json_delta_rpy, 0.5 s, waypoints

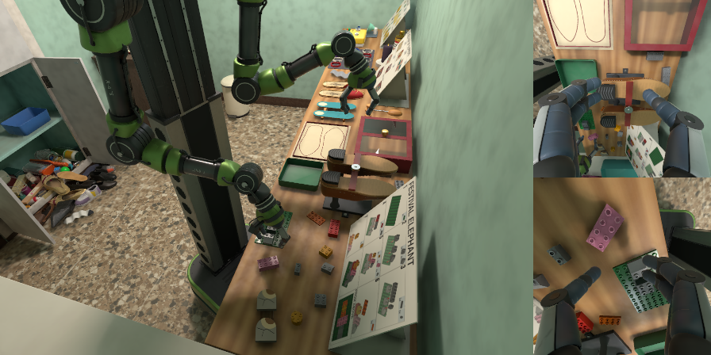R 352 -96 68, -5 -2 -100, -99 -11 5, 58, tips 0 -39 146, 12 36 147, -12 36 147. L 341 400 291, 0 0 -100, 94 34 0, 58, tips 0 38 145, 12 -37 147, -12 -37 147. Base. Camera 803 -517 869, -54 52 -66, 74 67 -8

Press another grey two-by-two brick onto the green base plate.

{"right": {"position": {"x": 147.7, "y": -30.9, "z": 5.9}, "rotation": {"roll": 0.3, "pitch": -1.5, "yaw": -43.5}, "thumb": {"thumb_x": 0.0, "thumb_y": 0.6, "thumb_z": 0.2}, "index": {"index_x": 0.0, "index_y": 0.4, "index_z": 0.0}, "middle": {"middle_x": 0.0, "middle_y": 0.4, "middle_z": 0.0}}, "left": {"position": {"x": 0.7, "y": 0.3, "z": -0.5}, "thumb": {"thumb_x": 0.0, "thumb_y": 0.3, "thumb_z": 0.8}, "index": {"index_x": 0.0, "index_y": -0.4, "index_z": 0.0}, "middle": {"middle_x": 0.0, "middle_y": -0.4, "middle_z": 0.0}}, "base": {"forward": 0.0, "left": -0.1, "turn_left": 0.0}}
